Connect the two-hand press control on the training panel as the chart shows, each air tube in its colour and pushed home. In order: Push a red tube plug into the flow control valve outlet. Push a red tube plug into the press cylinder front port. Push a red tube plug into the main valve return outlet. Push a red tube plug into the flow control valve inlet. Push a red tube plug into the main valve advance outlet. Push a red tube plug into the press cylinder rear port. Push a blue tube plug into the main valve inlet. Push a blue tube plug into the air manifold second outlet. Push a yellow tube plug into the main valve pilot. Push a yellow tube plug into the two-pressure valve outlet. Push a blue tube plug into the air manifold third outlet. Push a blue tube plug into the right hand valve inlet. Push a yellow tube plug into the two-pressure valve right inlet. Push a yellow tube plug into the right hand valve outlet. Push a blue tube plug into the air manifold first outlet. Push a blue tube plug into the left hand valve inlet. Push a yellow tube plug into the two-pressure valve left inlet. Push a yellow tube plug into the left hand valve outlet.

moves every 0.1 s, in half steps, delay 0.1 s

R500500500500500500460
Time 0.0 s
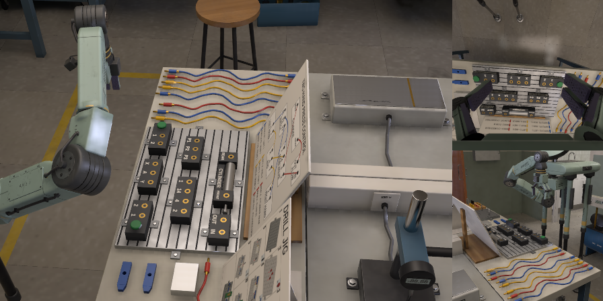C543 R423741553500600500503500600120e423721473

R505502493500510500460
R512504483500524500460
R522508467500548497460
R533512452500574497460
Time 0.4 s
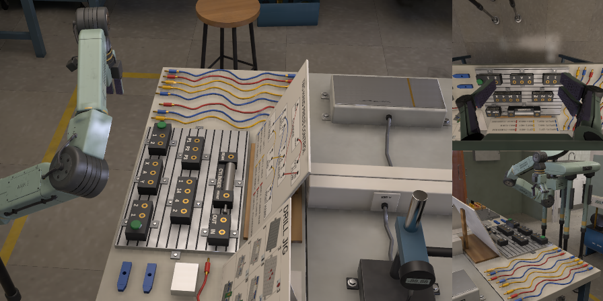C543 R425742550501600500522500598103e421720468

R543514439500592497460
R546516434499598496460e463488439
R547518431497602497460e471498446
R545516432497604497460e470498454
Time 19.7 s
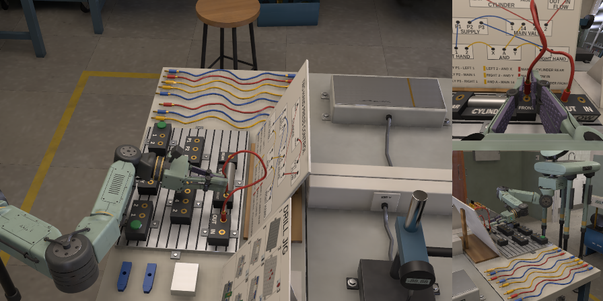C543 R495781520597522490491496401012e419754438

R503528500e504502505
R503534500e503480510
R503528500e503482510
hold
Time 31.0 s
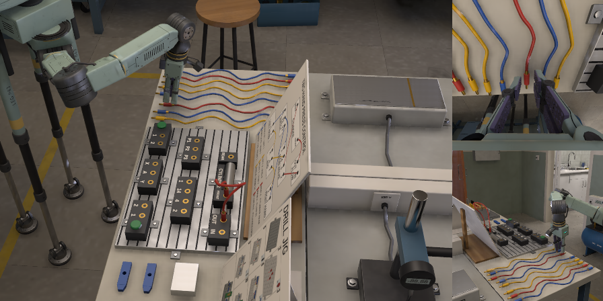C543 R455796630481598496490494401024e399741573

R502524499
R499512498
hold
R500502500
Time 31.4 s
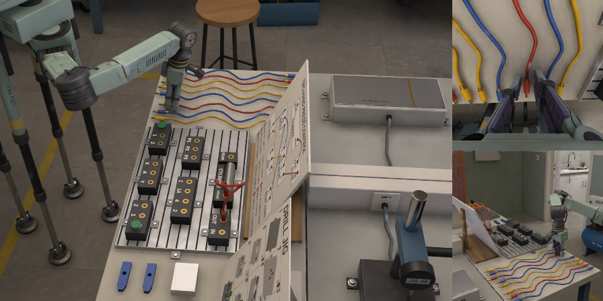C543 R455799629481598496490495401024e399743572

hold
hold
hold
R500502500
R500504500
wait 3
R500504500500500500476
hold
hold
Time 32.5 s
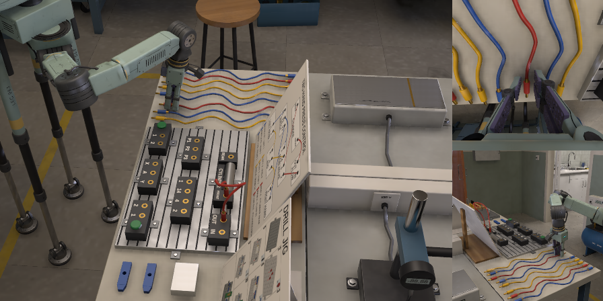C543 R455799629482598496490494401021e399742572

hold
hold
hold
hold
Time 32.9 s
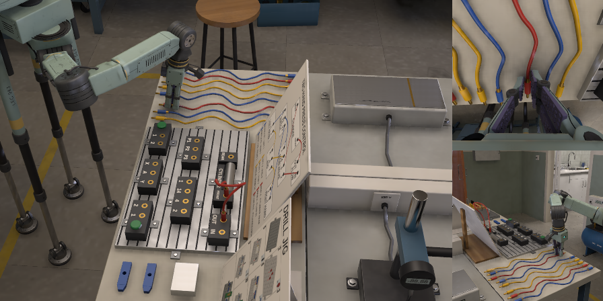C543 R455799629482598496490494401012e399742572

hold
R499488498
R496462493
R491430476
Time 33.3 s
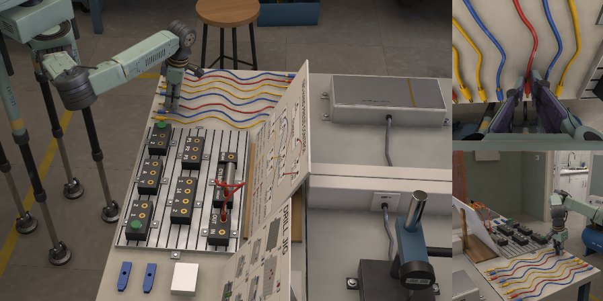C543 R455796629482598496490494401012e398741572

R484404451502500499500
R475402425502500496500
R468424404500500490500
R464446387498500478500e381492478
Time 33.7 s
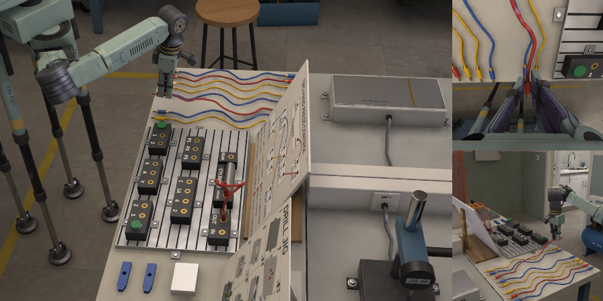C543 R450777614486599497490496401012e383735570

R461468377498498466500e353510478
R463482370497498456500e344542480
R472490368495498450500
R484492366494498445500
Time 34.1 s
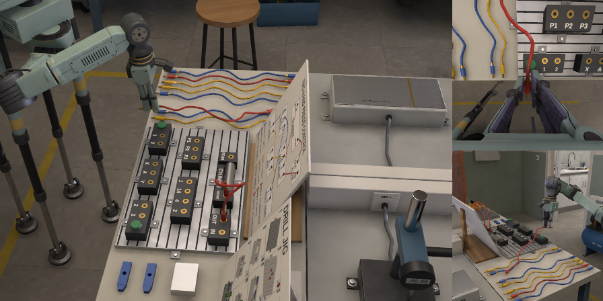C543 R443772586517598496490498400012e351744565

R494494366494500443500
R502494367494500443500
R507494363493500441500
R511494362493500441500
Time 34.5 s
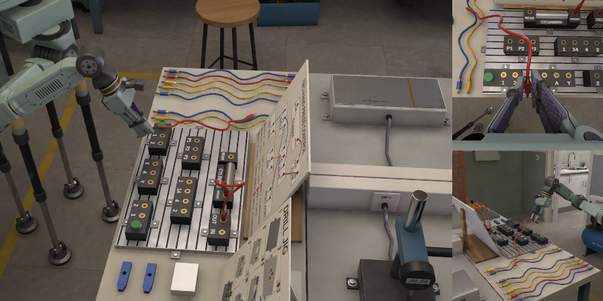C543 R443770557556582493491498400012e332768567

R513494361495500440500
R512494376495500447500
R510496404496500460500
R508498444497502474500
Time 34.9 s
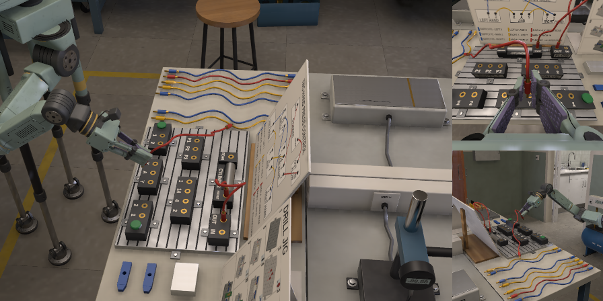C543 R444769531583555492491498400012e330789570

R508500478
R505500496500500497500
hold
hold
